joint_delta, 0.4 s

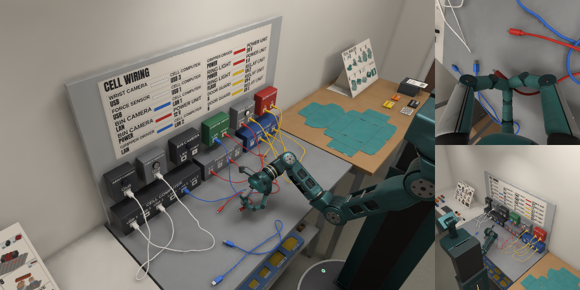R joints 85 28 95 69 -85 126, 304 -467 55, 57 -12 -81, -79 16 -58, 1, tips 0 -6 134, 9 5 137, -9 5 137. Torso joints 535. Base. Camera 965 4 976, -58 -55 -61, -69 72 1

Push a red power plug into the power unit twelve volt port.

R584380716409584633499t500508494i482490484m517490485 B500500500
